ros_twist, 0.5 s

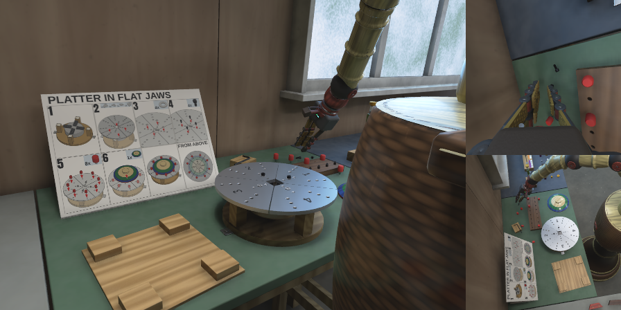R 786 -330 877, 55 2 -84, -84 4 -55, 18. Camera -98 412 1202, 85 -43 -32, -44 -90 3

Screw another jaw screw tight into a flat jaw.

twist: {linear: {x: 0.008, y: 0.000, z: -0.018}, angular: {x: 0.35, y: 0.69, z: -0.23}}
gripper: {position: 0.018}
